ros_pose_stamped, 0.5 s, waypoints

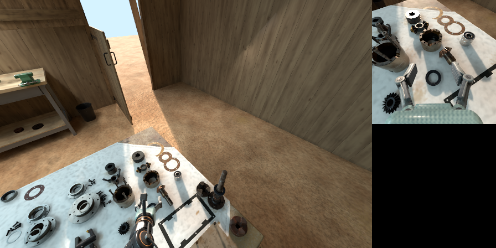R 545 -211 858, 54 -62 -57, -75 -66 1, 78. Base. Camera 248 -71 1556, 43 -64 -63, -83 -56 0
pose: {position: {x: 0.5450, y: -0.2107, z: 0.8576}, orientation: {x: 0.810, y: -0.361, z: 0.420, w: 0.193}}
gripper: {position: 0.0779}
base: {forward: 0.0000, left: 0.0000, turn_left: 0.000}

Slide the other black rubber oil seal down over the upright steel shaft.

pose: {position: {x: 0.5558, y: -0.2041, z: 0.8344}, orientation: {x: 0.813, y: -0.355, z: 0.423, w: 0.185}}
